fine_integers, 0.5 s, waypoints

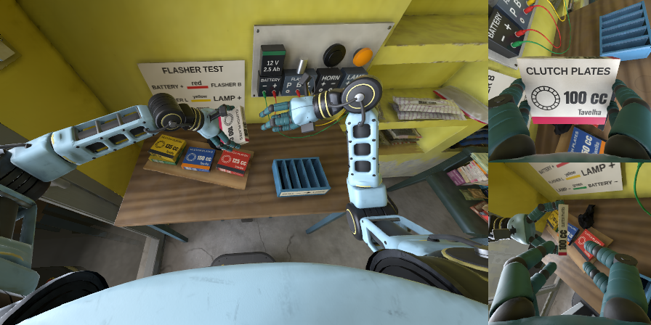R 484 -105 285, 35 71 -62, 40 -71 -58, 41, tips 19 -29 131, 19 29 131, -19 29 131, -19 -29 131. L 529 16 219, 39 -64 -66, -90 -9 -43, 112, tips 19 66 129, 19 -69 128, -19 -69 129, -19 66 129. Base. Head -4 56. Camera 125 -4 618, 55 -3 -83, -6 -100 0
48438,-10480,28478,-22929,-3254,-6367,4112,1857,-2872,13127,1857,2861,13099,-1857,2859,13099,-1857,-2863,13098,52906,1554,21860,18484,-19951,11997,11170,1857,6562,12931,1857,-6889,12846,-1857,-6856,12854,-1857,6618,12947,0,0,0,-622,9822

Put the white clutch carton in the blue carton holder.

48846,-9349,28926,-22898,-2574,-6151,4127,1857,-2908,13180,1857,2896,13105,-1857,2896,13105,-1857,-2899,13103,52268,-1023,22665,16665,-20857,12730,10372,1857,3818,13427,1857,-2384,13349,-1857,-2263,13351,-1857,2472,13348,5,-8,-1,-615,9800
